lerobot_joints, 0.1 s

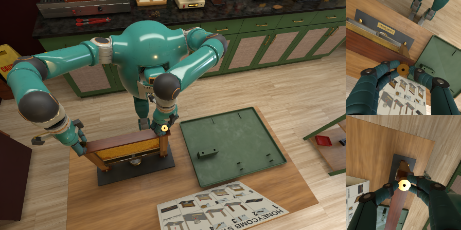R joints 110 71 -72 75 106 -109 -167, 508 -326 1177, 0 0 -100, -95 -30 0, 17, tips 0 -17 145, 12 16 146, -12 17 146. L joints 130 27 -91 56 -57 95 169, 504 -30 1169, 1 -1 -100, -41 91 -1, 17, tips 0 19 144, 12 -16 146, -12 -15 146. Torso joints 475. Base. Camera 789 -107 1742, -50 18 -85, 25 97 6
{"right_j1.pos": 110.1, "right_j2.pos": 71.5, "right_j3.pos": -72.2, "right_j4.pos": 74.9, "right_j5.pos": 105.7, "right_j6.pos": -108.9, "right_j7.pos": -166.8, "right_grip.pos": 13, "right_thumb_x.pos": 0.0, "right_thumb_y.pos": -17.3, "right_thumb_z.pos": 144.7, "right_index_x.pos": 11.5, "right_index_y.pos": 15.7, "right_index_z.pos": 146.2, "right_middle_x.pos": -11.5, "right_middle_y.pos": 17.1, "right_middle_z.pos": 146.1, "left_j1.pos": 129.7, "left_j2.pos": 27.3, "left_j3.pos": -91.0, "left_j4.pos": 56.4, "left_j5.pos": -56.9, "left_j6.pos": 95.2, "left_j7.pos": 169.1, "left_grip.pos": 13, "left_thumb_x.pos": 0.0, "left_thumb_y.pos": 18.6, "left_thumb_z.pos": 144.4, "left_index_x.pos": 11.5, "left_index_y.pos": -15.6, "left_index_z.pos": 145.7, "left_middle_x.pos": -11.5, "left_middle_y.pos": -14.6, "left_middle_z.pos": 145.8, "t1.pos": 475.4, "forward.pos": 0.0, "left.pos": 0.0, "turn_left.pos": 0.0}

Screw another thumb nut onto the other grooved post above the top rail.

{"right_j1.pos": 109.4, "right_j2.pos": 71.8, "right_j3.pos": -72.1, "right_j4.pos": 75.8, "right_j5.pos": 105.6, "right_j6.pos": -108.2, "right_j7.pos": -166.5, "right_grip.pos": 2, "right_thumb_x.pos": 0.0, "right_thumb_y.pos": 12.0, "right_thumb_z.pos": 129.6, "right_index_x.pos": 11.5, "right_index_y.pos": -8.6, "right_index_z.pos": 134.9, "right_middle_x.pos": -11.5, "right_middle_y.pos": -7.7, "right_middle_z.pos": 135.2, "left_j1.pos": 129.7, "left_j2.pos": 27.3, "left_j3.pos": -91.1, "left_j4.pos": 56.4, "left_j5.pos": -57.0, "left_j6.pos": 95.2, "left_j7.pos": 169.1, "left_grip.pos": 2, "left_thumb_x.pos": 0.0, "left_thumb_y.pos": -9.9, "left_thumb_z.pos": 130.2, "left_index_x.pos": 11.5, "left_index_y.pos": 9.0, "left_index_z.pos": 134.0, "left_middle_x.pos": -11.5, "left_middle_y.pos": 9.9, "left_middle_z.pos": 133.2, "t1.pos": 475.3, "forward.pos": 0.1, "left.pos": -0.2, "turn_left.pos": 0.0}
